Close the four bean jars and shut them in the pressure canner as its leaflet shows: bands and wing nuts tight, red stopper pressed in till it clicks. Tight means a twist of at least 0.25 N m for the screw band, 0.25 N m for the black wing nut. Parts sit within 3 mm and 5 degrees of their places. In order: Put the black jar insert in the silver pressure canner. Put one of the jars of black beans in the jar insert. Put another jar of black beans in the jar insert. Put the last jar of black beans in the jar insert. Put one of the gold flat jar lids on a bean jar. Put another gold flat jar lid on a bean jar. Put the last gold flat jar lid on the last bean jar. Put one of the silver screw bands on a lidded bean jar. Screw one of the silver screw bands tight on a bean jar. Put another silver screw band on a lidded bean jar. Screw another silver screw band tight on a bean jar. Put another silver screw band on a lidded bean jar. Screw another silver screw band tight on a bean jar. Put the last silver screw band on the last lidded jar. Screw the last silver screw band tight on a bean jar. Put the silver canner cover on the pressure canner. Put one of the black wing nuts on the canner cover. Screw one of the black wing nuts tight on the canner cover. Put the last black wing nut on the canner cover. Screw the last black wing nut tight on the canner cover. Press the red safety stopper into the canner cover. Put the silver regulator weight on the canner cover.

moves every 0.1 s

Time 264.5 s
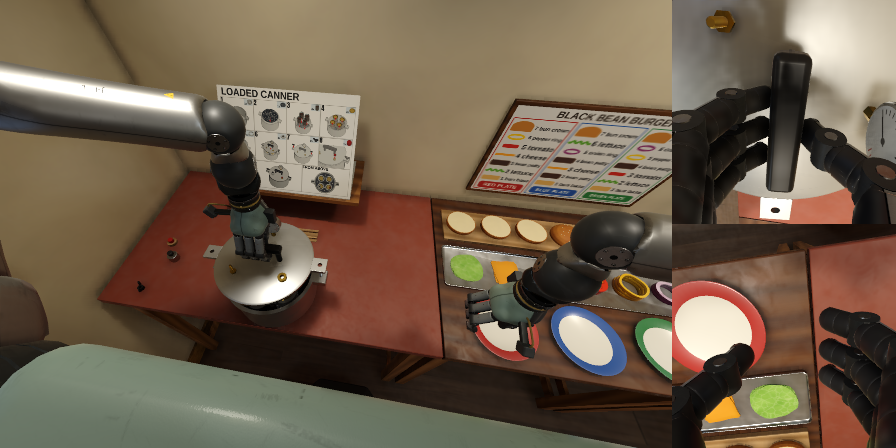C554 R585642294500600501402500521046t500470645i523532647m500532647r477533647e640537257 L455628334499600492514508599016t500518645i523484647m500484647r477484646e394524314

L500510498507500502500
L499513497506500501500r500511496
L500510498
L500505498
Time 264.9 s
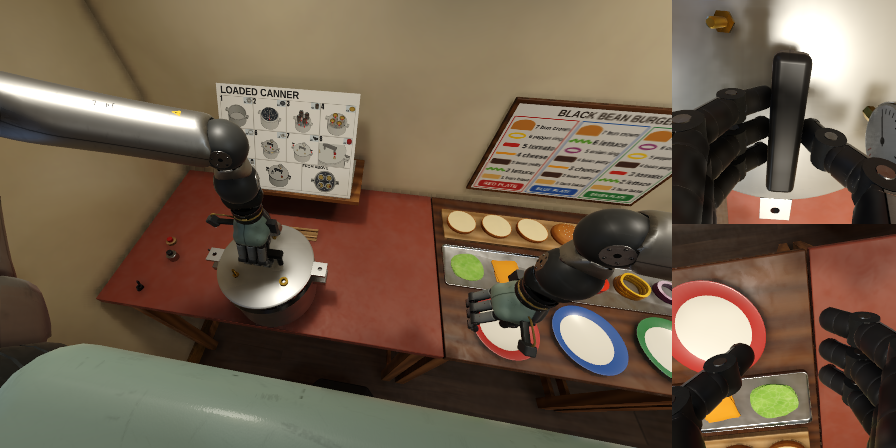C554 R585641294500600501402500521046t500470645i523532647m500532647r477533647e640537257 L455634333498600498514502599016t500518645i523484647m500484647r477484646e395527315

hold
hold
L500495498
hold
hold
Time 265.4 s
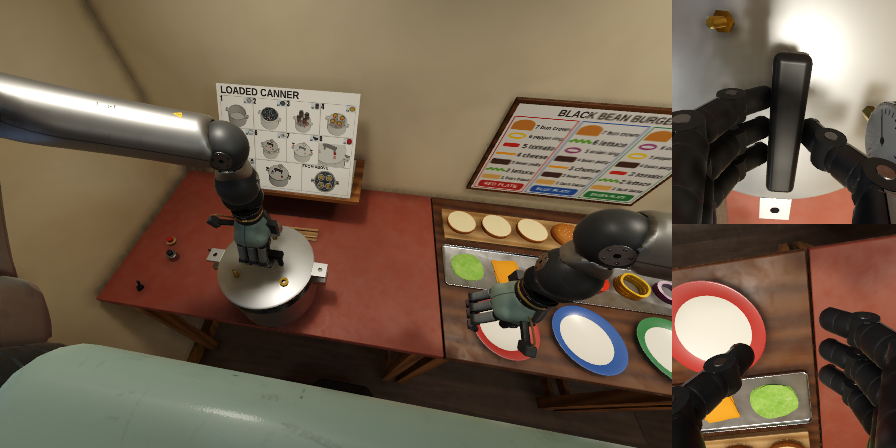C554 R585641294500600501402500521046t500470645i523532647m500532647r477533647e640537257 L455634333498600498514502599016t500518645i523484647m500484647r477484646e395528315

L500497499501500500500
L500499498503499500500
L500500498
L499501498
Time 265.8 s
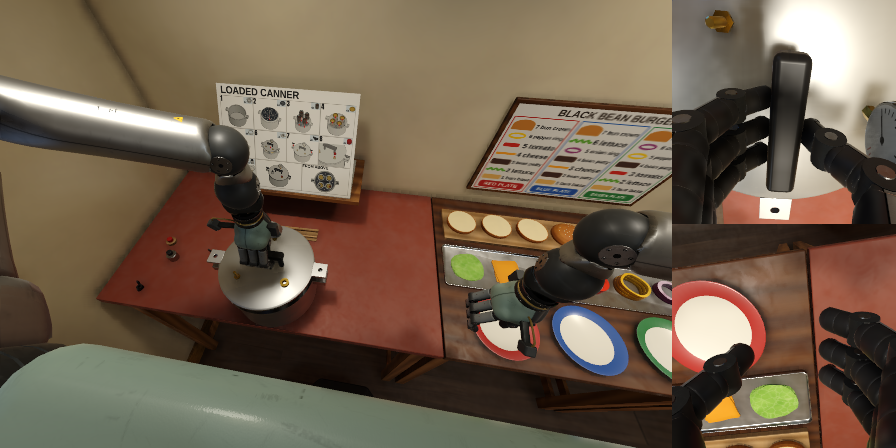C554 R585641294500600501402500521046t500470645i523532647m500532647r477533647e640537257 L455636333498600500514500599016t500518645i523484647m500484647r477484646e394529315

L500501499
L500501499
L500500499
L500501498
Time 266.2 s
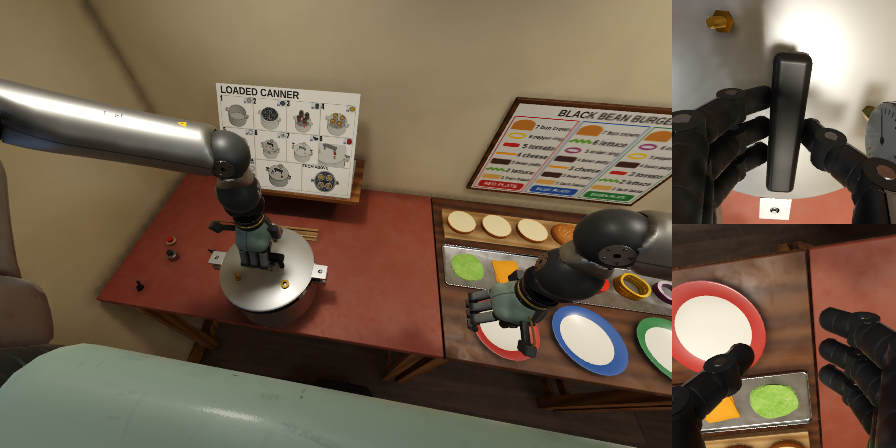C554 R585641294500600501402500521046t500470645i523532647m500532647r477533647e640537257 L455638333498600500514500599016t500518645i523484647m500484647r477484646e395530316

L500501498
L500500499
L500500499
L500501498
